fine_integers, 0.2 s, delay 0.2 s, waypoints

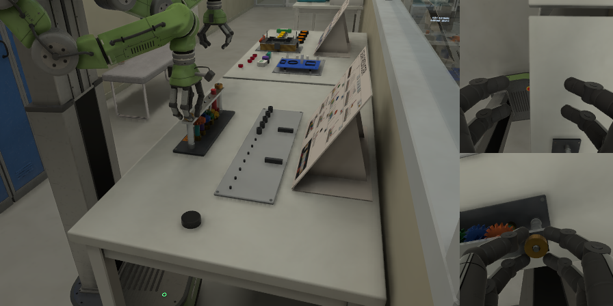R 284 -80 120, 0 0 -100, -34 -94 0, 15, tips 18 -15 147, 18 16 147, -18 16 147, -18 -16 147. L 276 510 170, 0 0 -100, 98 -19 0, 59, tips 18 38 138, 18 -37 138, -18 -38 138, -18 38 138. Base. Camera 528 -1045 544, -12 86 -49, 99 12 -3
28364,-7973,12023,30906,-5405,-14,1534,1822,-1541,14683,1842,1593,14651,-1842,1555,14653,-1842,-1590,14660,27568,50985,17025,-24235,-19989,24,5869,1829,3753,13772,1842,-3715,13778,-1842,-3790,13791,-1842,3790,13802,0,0,0

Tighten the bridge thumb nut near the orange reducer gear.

28393,-8043,11897,30381,8211,24,1155,1822,-1241,14683,1842,1293,14651,-1842,1255,14653,-1842,-1290,14660,27628,50946,17031,-24230,-19986,25,5976,1824,3847,13792,1842,-3758,13799,-1842,-3776,13795,-1842,3802,13794,3,-44,-2
